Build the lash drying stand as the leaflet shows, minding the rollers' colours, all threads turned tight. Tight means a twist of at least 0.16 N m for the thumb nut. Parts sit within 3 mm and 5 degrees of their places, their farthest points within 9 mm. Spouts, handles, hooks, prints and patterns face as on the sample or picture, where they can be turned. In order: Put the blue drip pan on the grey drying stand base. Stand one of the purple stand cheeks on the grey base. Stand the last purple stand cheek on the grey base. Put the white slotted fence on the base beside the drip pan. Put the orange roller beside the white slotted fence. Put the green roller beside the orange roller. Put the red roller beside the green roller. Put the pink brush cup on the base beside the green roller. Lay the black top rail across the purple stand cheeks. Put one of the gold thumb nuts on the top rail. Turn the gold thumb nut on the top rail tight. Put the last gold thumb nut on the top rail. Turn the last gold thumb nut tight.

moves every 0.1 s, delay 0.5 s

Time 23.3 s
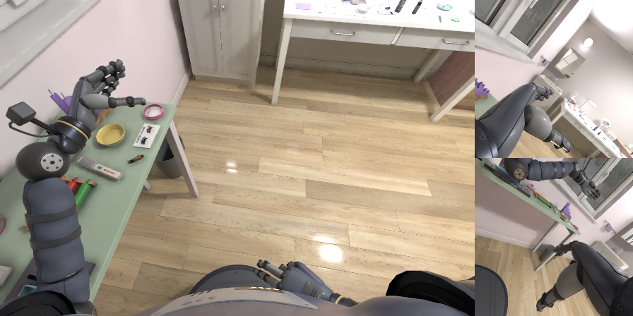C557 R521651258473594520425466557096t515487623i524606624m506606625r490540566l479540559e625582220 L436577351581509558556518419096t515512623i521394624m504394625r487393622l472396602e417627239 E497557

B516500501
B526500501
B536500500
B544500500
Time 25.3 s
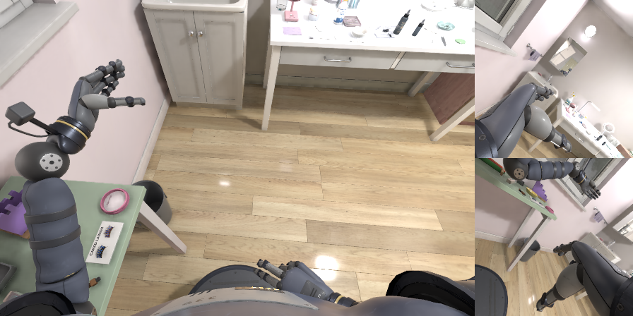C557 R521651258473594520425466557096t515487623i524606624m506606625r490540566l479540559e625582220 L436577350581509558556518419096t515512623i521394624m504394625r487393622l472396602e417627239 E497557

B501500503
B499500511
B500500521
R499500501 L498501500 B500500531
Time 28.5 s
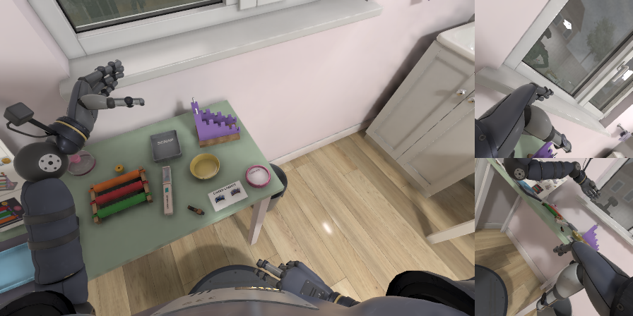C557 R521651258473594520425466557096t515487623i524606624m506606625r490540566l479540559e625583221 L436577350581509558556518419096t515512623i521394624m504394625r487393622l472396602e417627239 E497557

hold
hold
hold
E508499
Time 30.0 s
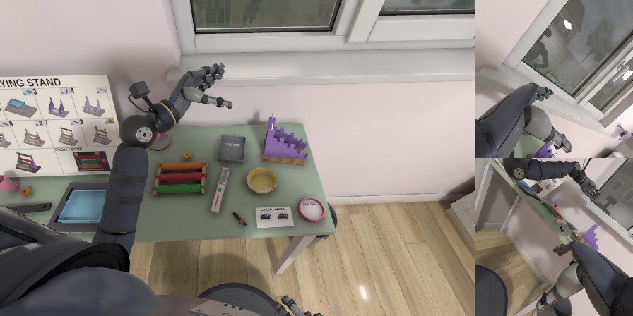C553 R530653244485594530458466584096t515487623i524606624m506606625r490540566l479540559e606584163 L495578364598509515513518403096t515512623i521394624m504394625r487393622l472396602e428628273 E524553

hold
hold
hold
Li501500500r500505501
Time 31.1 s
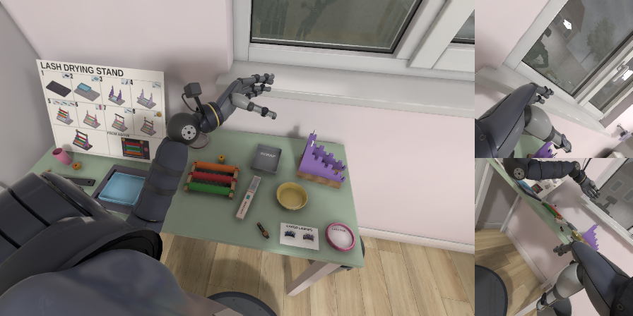C551 R531653238490594532472466590096t515487623i524606624m506606625r490540566l479540559e594584146 L516579362600509499498518402096t515512623i522395624m504394625r487412622l473405607e436629283 E533551

L503501496500500502500t500494501i501510501m500507500l500499497
L509503487501500508500t500488501i500515501m500512500r500500499
L515505477502501514500t500488501i500514500m500512500
L522507467503501520500t500487500i500511500m500512500
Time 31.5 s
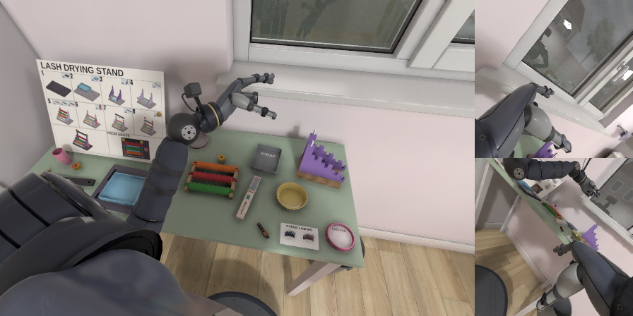C551 R531653238490594532472466590096t515487623i524606624m506606625r490540566l479540559e594584146 L516579362600509500498518402096t515512623i523394624m506394625r490460568l479462564e436629283 E533551

L527509460503501524500t500488500i500512500m500512500
L529509458503501525500t500487500i500513500m500512500e518500512
L529510459503501525500t500487500i500512500m500512500e517496523
L528511460503501525500t500489500i500512500m500512500e525494528
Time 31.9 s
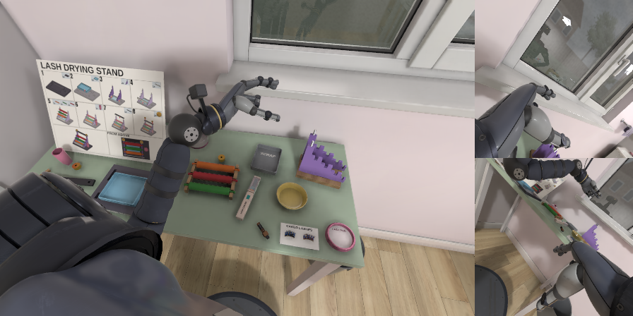C551 R531653238490594532472466590096t515487623i524606624m506606625r490540566l479540559e594584146 L519580358598517499496519402084t515504624i523407625m506403625r490460566l478461560e437629282 E533551

L528511460503501525500t500490500i500512500m500512500e532489537
L530510459503501526500t500491500i500505500m501512500e537480548
L531511464503501527500t500490500i500505500m501505500e544471552
L531511476503501527500t500497500m500505500e553469540
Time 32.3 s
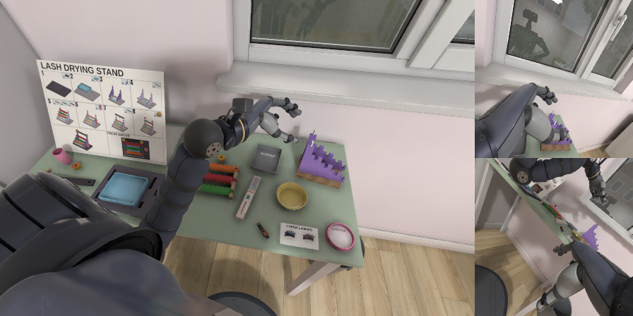C551 R531653238490594532472466590096t515487623i524606624m506606625r490540566l479540559e593585147 L530586341586550500488520403054t515489624i523422625m506417625r490460566l478461560e443629285 E533551

L532508493504501526500t500496500e562480509
L533504513504501525500t500494499i500504499m500505499e567494471
L531503528502501524500t500499500i501500500m500501500e557492471
L527503538501502520500t500499500i500499500e533477508
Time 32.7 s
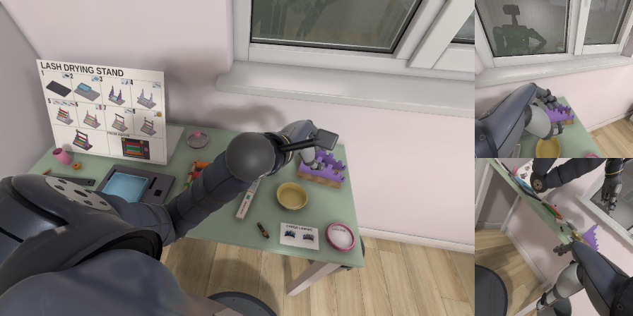C551 R531653238490594532472466590096t515487623i524606624m506606625r490540566l479540559e594585146 L542591323561579502480519404028t515476624i523433625m506432626r490460566l478461560e456624301 E533551

L523502546502501517500t500501500e514465539
L521501550503500516500e506457548
L521504549503501515500e506457540
L521511545502501514500e507463528
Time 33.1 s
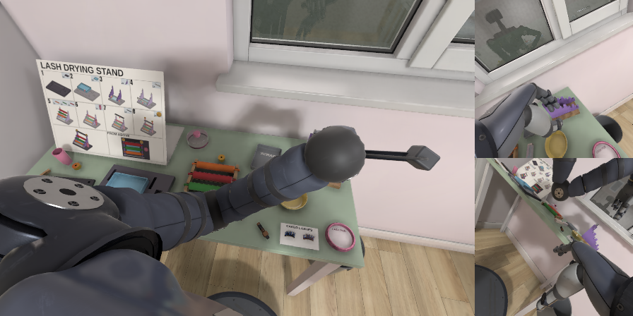C551 R531653238490594532472466590096t515487623i524606624m506606625r490540566l479540559e593585146 L555595324527596507473514405018t515470624i524437625m506437625r490460566l478461560e482616305 E533551

L519522539501500512500e508475514
L513535530501500508500e504492503
L508545519501501504500e496502502
L503550509501500501500e490509501
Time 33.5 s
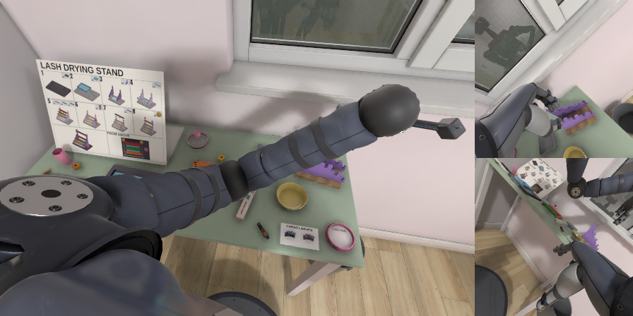C552 R531653238490594532472466590096t515487623i524606624m506606625r490540566l479540559e594585146 L565596343500600510468509406019t515470624i524436625m506436625r490460566l478461560e493601315 E533551

L500546503500500500500
L499535500
L500521500
L500509500
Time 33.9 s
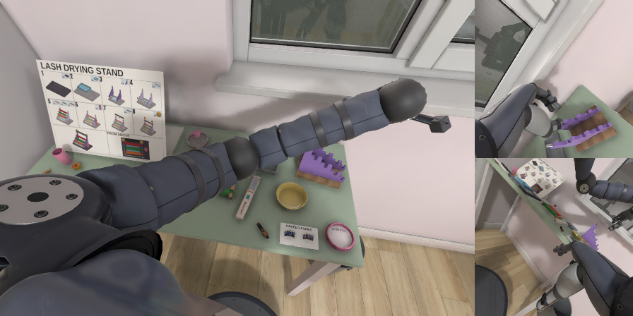C551 R531653238490594532472466590096t515487623i524606624m506606625r490540566l479540559e593584146 L571607358482598512466505406019t515470624i524436625m506436625r490460566l478461560e496590322 E533551

hold
hold
hold
hold
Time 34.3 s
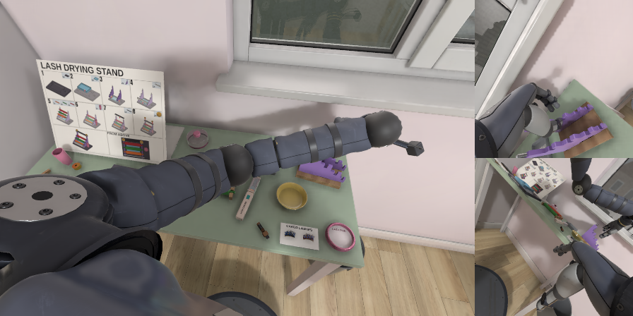C551 R531653238490594532472466590096t515487623i524606624m506606625r490540566l479540559e594584146 L571624359481598512466505406019t515470624i524436625m506436625r490460566l478461560e493594321 E533551

L498506501
L496511501
L495515502
L496517502
L496516501
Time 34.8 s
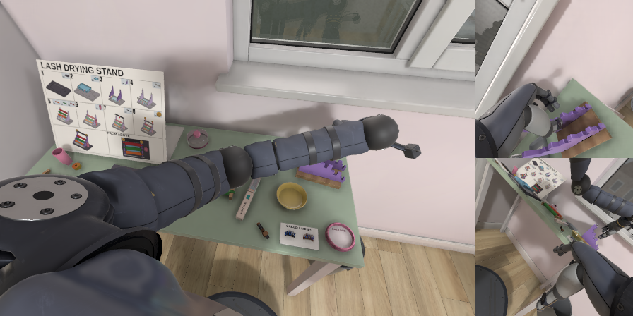C551 R531653238490594532472466590096t515487623i524606624m506606625r490540566l479540559e594585146 L571625359482598512466505406019t515470624i524436625m506436625r490460566l478461560e493595321 E533551

L497513501
L498510501
L499507501
L499503501
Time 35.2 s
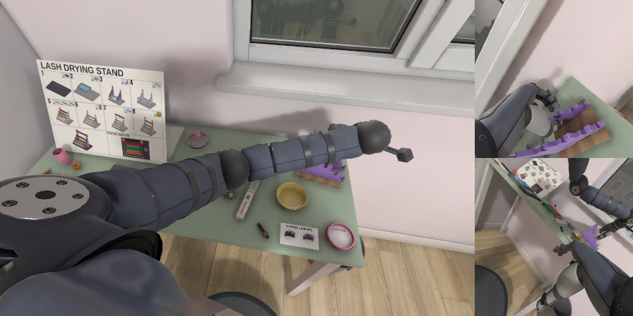C551 R531653238490594532472466590096t515487623i524606624m506606625r490540566l479540559e594585146 L570630360482598512466505406019t515470624i524436625m506436625r490460566l478461560e491597320 E533551

hold
hold
L500500500
Lt500496500i500505500m500505500
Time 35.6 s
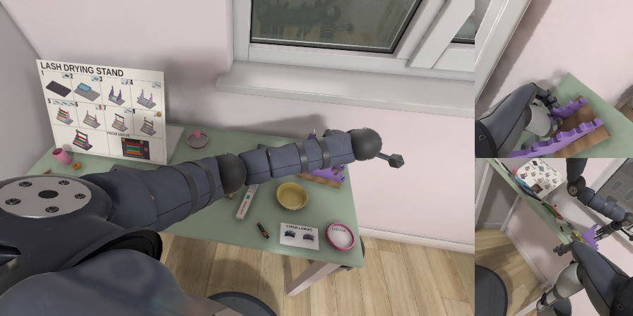C551 R531653238490594532472466590096t515487623i524606624m506606625r490540566l479540559e594585146 L569636360482598512466505406019t515470624i524436625m506436625r490460566l478461560e490600319 E533551

hold
Lt500496500i500505500m500506500
Lt500496500i500505500m500506500
Li500505500m500506500
Lt500497501i500505500m500506500
Lt500501500i500506500m500501499
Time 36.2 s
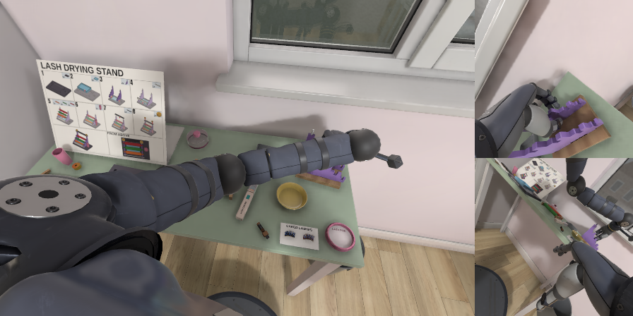C551 R531653238490594532472466590096t515487623i524606624m506606625r490540566l479540559e594585146 L569636361482598512466505406018t515470624i524436625m506437626r490460566l478461560e489600319 E533551

Lt500496499i500502499m500503498
Lt501488496i499504498m500506497r500500498l501500498
Lt502480492i498506496m499508496r500500497
Lt502479492i498508497m499509496r500500497l501500497
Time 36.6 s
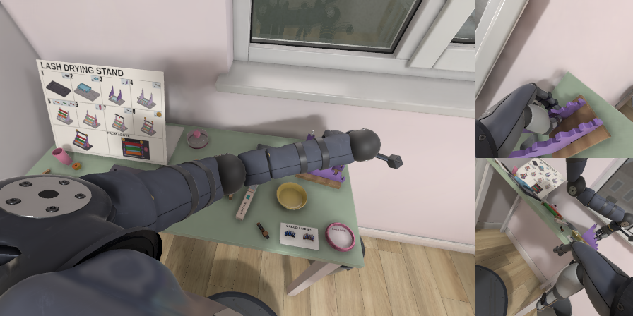C551 R531653238490594532472466590096t515487623i524606624m506606625r490540566l479540559e594585146 L569636361482598512466505406006t515465624i524443626m506444626r490460566l478461560e489600319 E533551

Li498509496m499510495r500500497
Lr500500497l501500497
Lr500500497
Lr500500497l500500498
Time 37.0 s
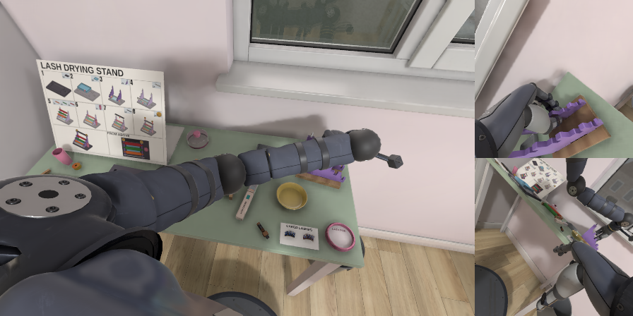C551 R531653238490594532472466590096t515487623i524606624m506606625r490540566l479540559e594585146 L569636361482598512466505406004t515465625i524446625m507446625r490460566l479461559e489600319 E533551

L500496500r500500497l500500498
L500490500
L500480500r500499498l500499498
L499469500
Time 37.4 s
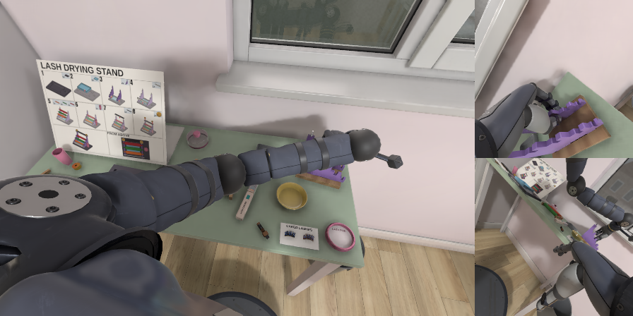C551 R531653238490594532472466590096t515487623i524606624m506606625r490540566l479540559e594585146 L569636361482598512466505406003t515464624i524446625m507446625r490460562l479461556e489600319 E533551

L500458500
L500450500r499499499l500499499e506480512
L497448498500501500500e504479513
L491448498500502500500e500481513
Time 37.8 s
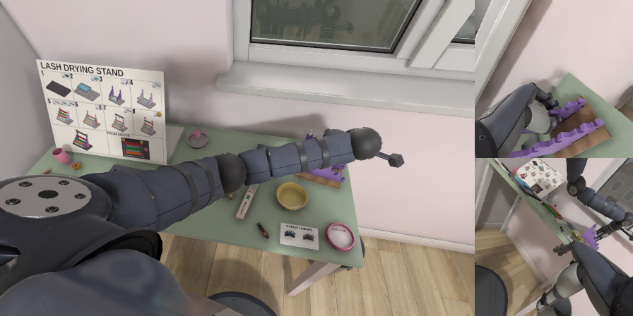C551 R531653238490594532472466590096t515487623i524606624m506606625r490540566l479540559e594585146 L569634361482598512466505406003t515464624i524446625m507446625r491460558l479461553e490599320 E533551

L480454496500505500500r500498499l500499499e488488515
L465465493500510500500e471495520
L454478492500513500500e457504519
L448491490500515501500
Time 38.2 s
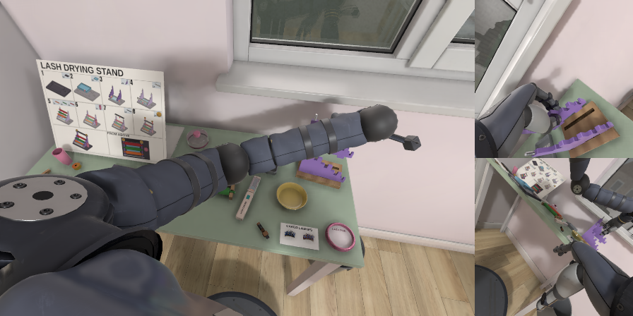C551 R531653238490594532472466590096t515487623i524606624m506606625r490540566l479540559e594584146 L569617361482598512466505406003t515464624i524446625m507446625r490459557l479459552e491593323 E533551

L446499489500515501500
L446501489499515501500
L447501489499516501500
L446501489499516500500
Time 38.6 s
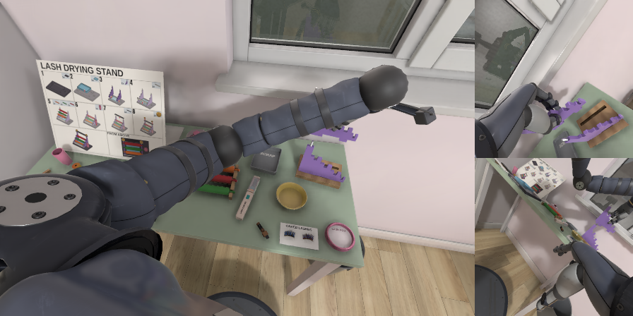C551 R531653238490594532472466590096t515487623i524606624m506606625r490540566l479540559e593584147 L560597359484598514458506409003t515464624i524446625m507446625r490457556l478458551e485588331 E533551

L445502489499516500500
L446502490500515501500
L446502490500515501500
L446501489499516500500
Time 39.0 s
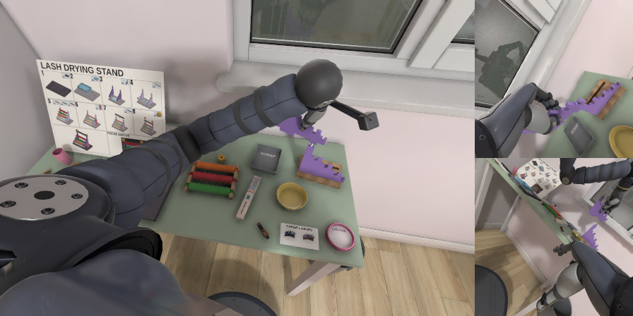C551 R531653238490594532472466590096t515487623i524606624m506606625r490540566l479540559e594585146 L537595354487598518439506421003t515464624i524446625m507446625r490457556l478458551e462594334 E533551

L451502490499514500500t503480492i498508497
L460503492500511500500
L467504493500510501500
L469505493499510501500e462491466
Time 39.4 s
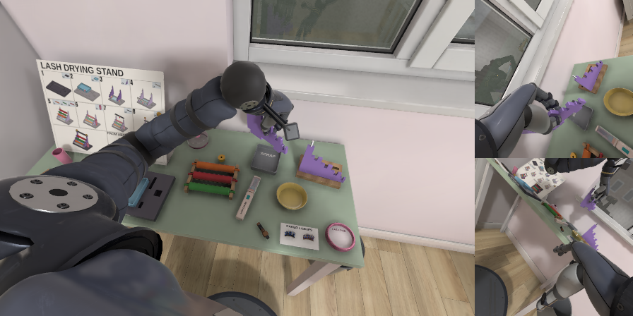C551 R531653238490594532472466590096t515487623i524606624m506606625r490540566l479540559e594585146 L514595350492598520422506438003t515464624i524446625m507446625r490457556l478458551e434596331 E533551

L467507493499510500500e478518458
L464509494500510500500e487531453
L460513494500511501500e491530450
L455518492500512501500
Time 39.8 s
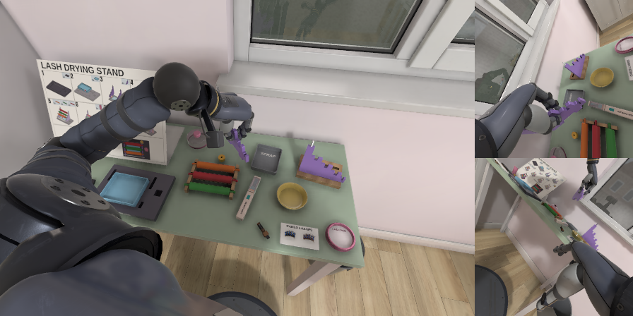C551 R531653238490594532472466590096t515487623i524606624m506606625r490540566l479540559e594585146 L493596346496598522411506456003t516463624i524446625m507446625r490457556l478458551e403588320 E533551

L451522491500513501500e492519440
L450523491500514501500e492510445
L451524491500514501500
L451525491499514501500
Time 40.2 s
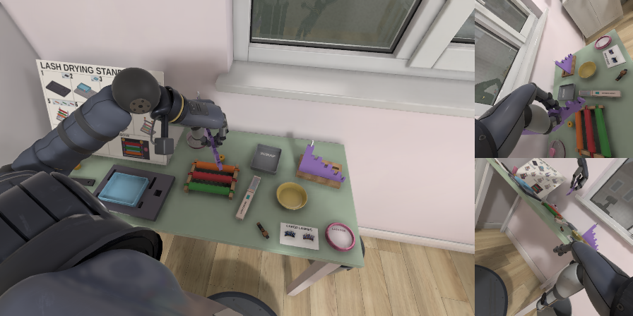C551 R531653238490594532472466590096t515487623i524606624m506606625r490540566l479540559e594584146 L479599342500598522405506471002t516463624i524445625m507446625r490457556l478458551e391592302 E533551

L451525491499514501500
L451524491500514500500
L457526491500512500500
L467530493499509501500
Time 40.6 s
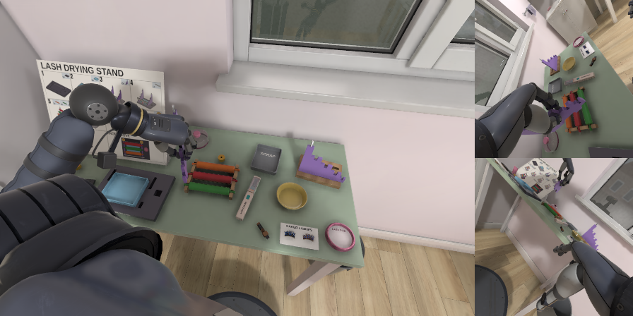C551 R531653238490594532472466590096t515487623i524606624m506606625r490540566l479540559e594585147 L458608339504597522401506490002t516463624i524445625m507446625r490457556l478458551e388600277 E533551

L479529496499506501500
L491522498499503501500
L498513499
L500505500
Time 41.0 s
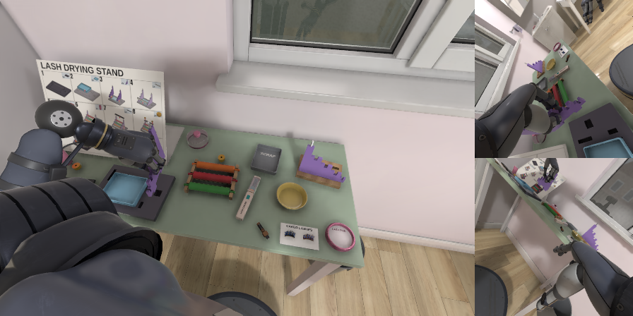C551 R531653238490594532472466590096t515487623i524606624m506606625r490540566l479540559e594585146 L437618334509597521401506512002t516463624i524445625m507446625r490457556l478458551e388601262 E533551

L500501500
hold
hold
hold
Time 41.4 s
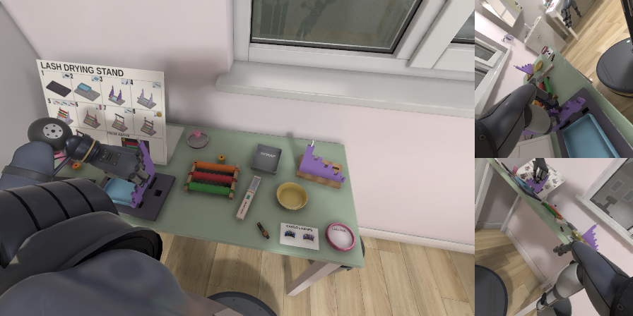C551 R531653238490594532472466590096t515487623i524606624m506606625r490540566l479540559e594585146 L427629332510598520403506522002t516463624i524445625m507446625r490457556l478458551e388602257 E533551

L500500498502502500500
L499501497504504500500
L499503497503504500500
L499504497502503500500
L500504498
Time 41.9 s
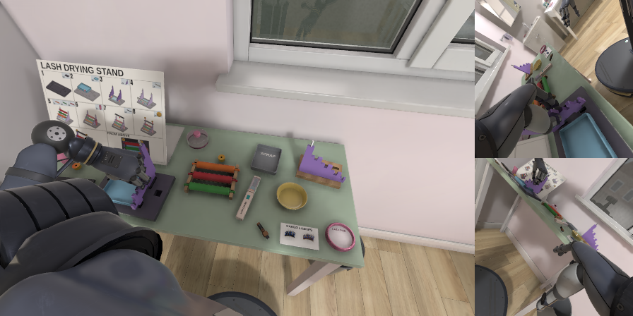C551 R531653238490594532472466590096t515487623i524606624m506606625r490540566l479540559e594585146 L427631332510598519403505522002t516463624i524445625m507446625r490457556l478458551e389602257 E533551

L500504499501501500500
L500502500
hold
hold
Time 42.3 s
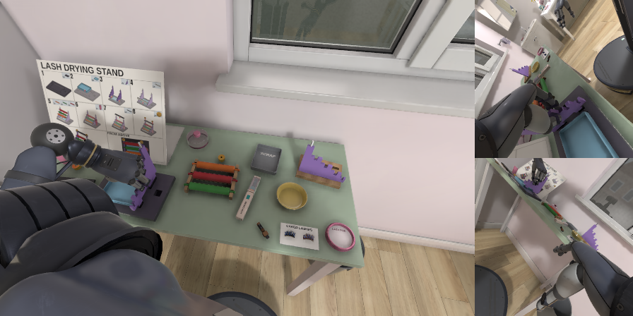C551 R531653238490594532472466590096t515487623i524606624m506606625r490540566l479540559e594585146 L427632331511597523404504527002t516463624i524445625m507446625r490457556l478458551e389602256 E533551

hold
L501501501500499499500
L501503501
L500505500499500500500
L500505499t501481493i498510496
L500506500500500500500
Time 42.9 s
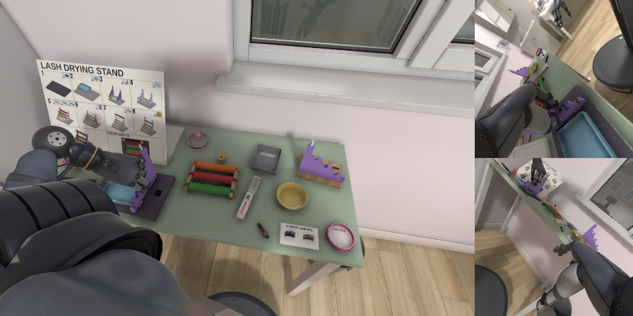C551 R531653238490594532472466590096t515487623i524606624m506606625r490540566l479540559e594585146 L427633331511597524404504528002t516463624i524445625m507446625r490457556l478458551e389602255 E533551

L499507500
L499509500
L499509500
L499498501
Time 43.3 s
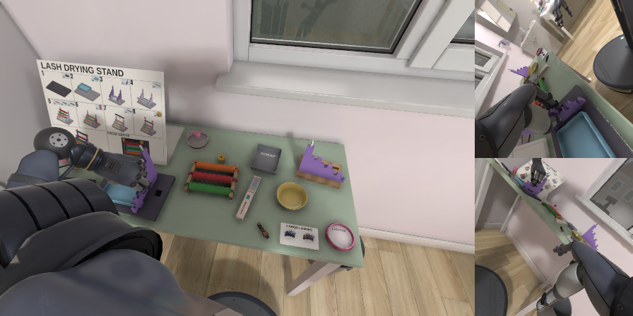C551 R531653238490594532472466590096t515487623i524606624m506606625r490540566l479540559e594585147 L427634331511597523404505527002t516463624i524445625m507446625r490457556l478458551e390603255 E533551

hold
hold
hold
hold
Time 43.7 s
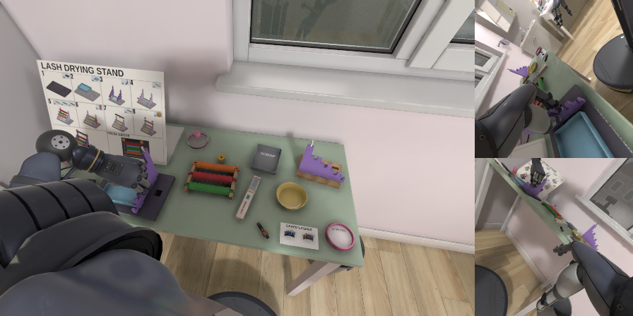C551 R531653238490594532472466590096t515487623i524606624m506606625r490540566l479540559e593585147 L427636331512596524404505527002t515463624i524446625m507446625r490457556l478458551e390603255 E533551

hold
L500501500t503474489i497512495m498513494
L500503499t504470486i496515494m498515492
L501506498m498516492
